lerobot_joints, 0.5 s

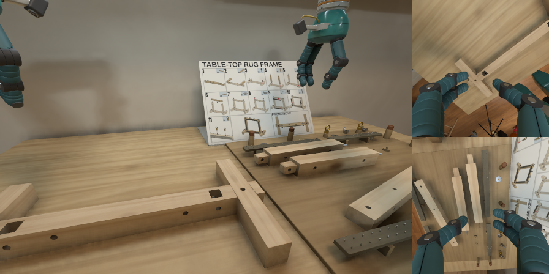R joints 91 59 -60 49 85 -100 10, 602 -395 215, 0 -1 -100, 100 0 0, 45, tips 0 -31 145, 12 30 147, -12 30 146. L joints 122 61 -108 93 117 -74 97, 499 194 219, -2 0 -100, -65 -76 2, 43, tips 0 31 145, 12 -29 146, -12 -29 146. Torso joints 470. Base. Head -13 22. Camera 198 -19 258, 90 -20 -38, -22 -98 0
{"right_j1.pos": 90.5, "right_j2.pos": 58.8, "right_j3.pos": -59.9, "right_j4.pos": 49.5, "right_j5.pos": 85.4, "right_j6.pos": -99.8, "right_j7.pos": 10.2, "right_grip.pos": 35, "right_thumb_x.pos": 0.0, "right_thumb_y.pos": -31.5, "right_thumb_z.pos": 145.3, "right_index_x.pos": 11.5, "right_index_y.pos": 30.3, "right_index_z.pos": 146.5, "right_middle_x.pos": -11.5, "right_middle_y.pos": 30.1, "right_middle_z.pos": 146.5, "left_j1.pos": 122.1, "left_j2.pos": 60.9, "left_j3.pos": -107.9, "left_j4.pos": 93.0, "left_j5.pos": 117.2, "left_j6.pos": -74.3, "left_j7.pos": 96.7, "left_grip.pos": 34, "left_thumb_x.pos": 0.0, "left_thumb_y.pos": 30.5, "left_thumb_z.pos": 145.1, "left_index_x.pos": 11.5, "left_index_y.pos": -29.1, "left_index_z.pos": 146.3, "left_middle_x.pos": -11.5, "left_middle_y.pos": -29.1, "left_middle_z.pos": 146.4, "t1.pos": 470.2, "forward.pos": 0.0, "left.pos": 0.0, "turn_left.pos": 0.0, "pan.pos": -12.6, "tilt.pos": 22.4}

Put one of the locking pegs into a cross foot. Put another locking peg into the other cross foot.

{"right_j1.pos": 90.5, "right_j2.pos": 58.8, "right_j3.pos": -59.8, "right_j4.pos": 49.4, "right_j5.pos": 85.4, "right_j6.pos": -99.8, "right_j7.pos": 10.1, "right_grip.pos": 36, "right_thumb_x.pos": 0.0, "right_thumb_y.pos": -31.7, "right_thumb_z.pos": 145.3, "right_index_x.pos": 11.5, "right_index_y.pos": 29.9, "right_index_z.pos": 146.6, "right_middle_x.pos": -11.5, "right_middle_y.pos": 29.7, "right_middle_z.pos": 146.6, "left_j1.pos": 122.1, "left_j2.pos": 60.8, "left_j3.pos": -107.9, "left_j4.pos": 93.0, "left_j5.pos": 117.2, "left_j6.pos": -74.3, "left_j7.pos": 96.8, "left_grip.pos": 34, "left_thumb_x.pos": 0.0, "left_thumb_y.pos": 30.4, "left_thumb_z.pos": 145.1, "left_index_x.pos": 11.5, "left_index_y.pos": -28.9, "left_index_z.pos": 146.2, "left_middle_x.pos": -11.5, "left_middle_y.pos": -28.9, "left_middle_z.pos": 146.4, "t1.pos": 470.2, "forward.pos": 5.9, "left.pos": -69.3, "turn_left.pos": -1.6, "pan.pos": -12.6, "tilt.pos": 22.4}
